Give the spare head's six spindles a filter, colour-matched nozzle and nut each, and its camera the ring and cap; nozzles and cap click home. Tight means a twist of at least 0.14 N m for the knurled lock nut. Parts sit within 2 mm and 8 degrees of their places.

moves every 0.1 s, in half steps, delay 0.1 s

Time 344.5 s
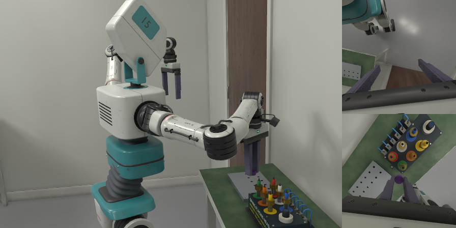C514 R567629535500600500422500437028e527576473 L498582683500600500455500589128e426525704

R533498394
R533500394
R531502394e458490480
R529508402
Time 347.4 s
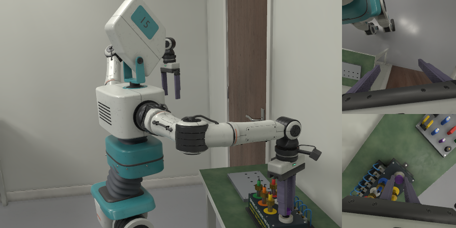C514 R581641488501600500422501437028e510569464 L497582683500600500455500589128e426525704

R500498500
R500494500
hold
hold
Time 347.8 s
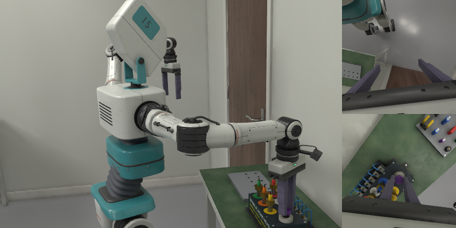C514 R581641488500600500422500437028e510569464 L498582682500600500455500589128e426525704

hold
R500500500
hold
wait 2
R500500500500500500510
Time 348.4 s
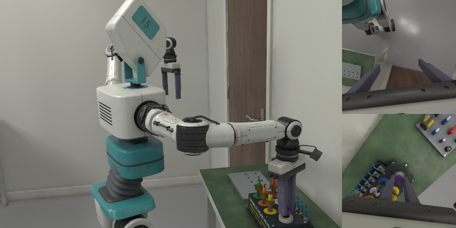C514 R581641488500600500422500437028e510569464 L498582683500600500455500589128e426525704

hold
hold
hold
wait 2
R500486500
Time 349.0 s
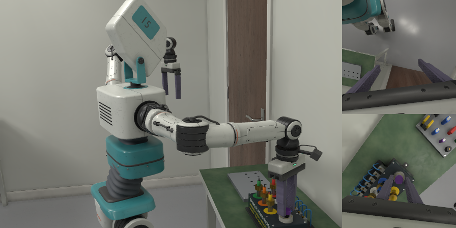C514 R581641488500600500422500437038e510569464 L498582683500600500455500589128e426525704

R500470500500500500540
R500454500500500500540
R494444500500500500540
R482430502500500500540
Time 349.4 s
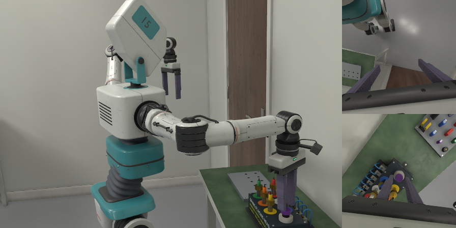C514 R581635488501600500422501437039e509569464 L498582683500600500455500589128e426525704

R466420504500500500540
R446424508500500502532
R432436508500500502500e460494490
R428444508e448484490
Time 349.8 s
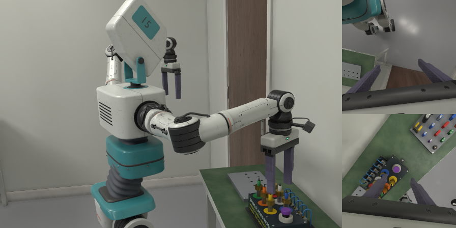C514 R574619489501600500422500437078e505567463 L498582683500600500455500589128e426525704

R430452508e442466494
R438462508e446460498
R450472508e454462502
R468488506e464472502
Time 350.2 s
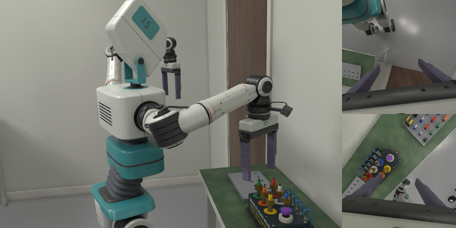C514 R559608491501600500422500437110e493561461 L498582683500600500455500589128e426525704

R482500504e478482502
R492504502
hold
R500500500
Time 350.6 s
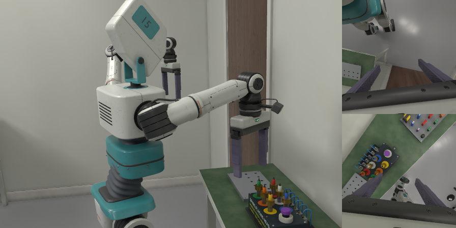C514 R554607492500600500422500437110e487557462 L498582683500600500455500589128e426524704

hold
hold
hold
hold
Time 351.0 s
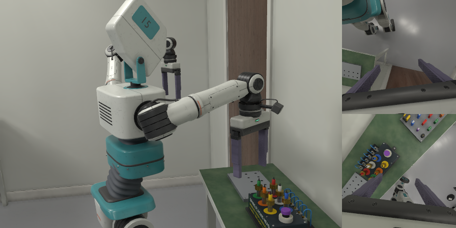C514 R554607492500600500422500437110e487557462 L498582683500600500455500589128e426525704

hold
hold
hold
hold
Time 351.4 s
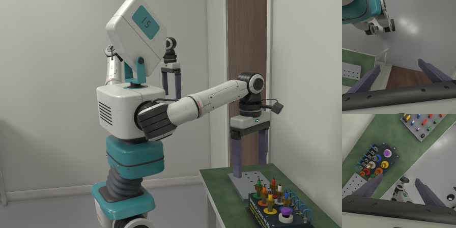C514 R554607492500600500422500437110e487557462 L498582683500600500455500589128e426525704

done
